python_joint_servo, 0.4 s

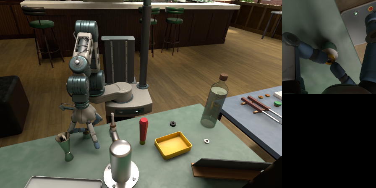R joints 70 -64 -5 133 0 52 -125, 375 -187 949, 0 0 -100, -47 88 0, 14, tips 0 -16 127, 102 0 153, 0 17 128, -112 0 148. Torso joints 582. Base. Camera 987 -54 1556, -82 16 -55, 17 98 4
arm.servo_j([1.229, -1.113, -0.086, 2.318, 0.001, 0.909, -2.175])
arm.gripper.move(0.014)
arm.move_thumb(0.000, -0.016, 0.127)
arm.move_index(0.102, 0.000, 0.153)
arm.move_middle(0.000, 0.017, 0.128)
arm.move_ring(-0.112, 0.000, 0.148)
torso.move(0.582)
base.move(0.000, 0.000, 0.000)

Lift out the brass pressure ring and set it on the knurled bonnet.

arm.servo_j([1.229, -1.109, -0.068, 2.329, 0.001, 0.881, -2.179])
arm.move_thumb(0.000, -0.017, 0.127)
arm.move_index(0.102, 0.000, 0.154)
arm.move_middle(0.000, 0.018, 0.128)
arm.move_ring(-0.112, 0.000, 0.149)
